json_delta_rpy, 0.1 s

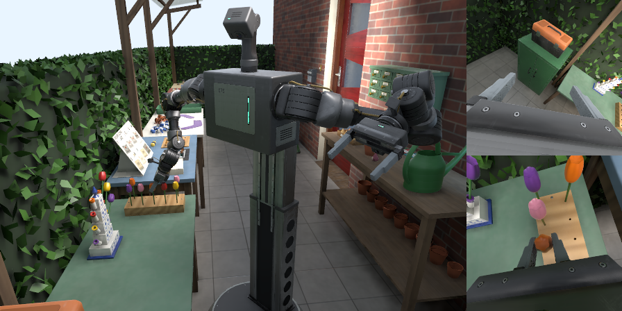R 207 -578 149, 44 -34 -83, -61 -79 0, 29. L 251 524 618, 81 -23 -54, -21 -97 10, 110. Base. Camera 900 811 890, -64 -68 -35, -72 69 -2

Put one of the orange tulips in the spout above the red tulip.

{"right": {"position": {"x": 0.1, "y": 0.0, "z": 13.8}, "grip": 0.00}}
